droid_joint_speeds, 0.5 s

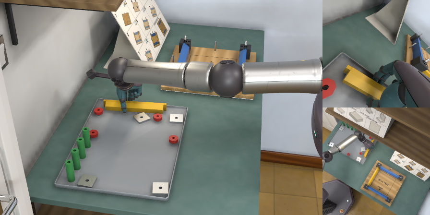R joints -8 94 -73 25 39 71 82, 755 -164 822, -1 0 -100, 2 -100 0, 30, tips 15 24 125, 23 70 126, 6 69 125, -10 40 66, -22 39 60. Torso joints 703. Base. Camera 391 1155 1755, 15 -81 -57, -98 -18 0

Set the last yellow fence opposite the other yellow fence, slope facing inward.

[0.01, 0.00, 0.00, -0.01, 0.00, 0.01, 0.00, 0.90, 0.000, 0.010, 0.000, 0.000, -0.014, 0.000, 0.000, -0.007, 0.002, 0.000, 0.000, 0.000, 0.000, 0.000, 0.000, 0.000, 0.000, 0.000, 0.000]
